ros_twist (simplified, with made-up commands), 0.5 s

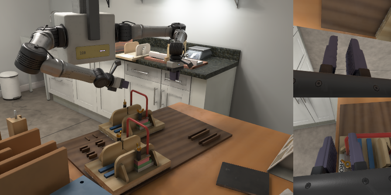R 338 52 256, -13 91 -38, 98 18 8, 23. L 378 374 251, 0 0 -100, 9 -100 0, 18. Base. Camera 1475 -659 698, -74 56 -36, 60 80 3

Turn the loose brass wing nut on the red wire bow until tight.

right_twist: {linear: {x: -0.002, y: -0.001, z: -0.003}, angular: {x: -0.72, y: -0.41, z: 0.60}}
right_gripper: {position: 0.012}
left_twist: {linear: {x: 0.000, y: 0.000, z: 0.000}, angular: {x: 0.00, y: 0.00, z: 0.00}}
left_gripper: {position: 0.018}
cmd_vel: {linear: {x: 0.000, y: 0.000}, angular: {z: 0.000}}
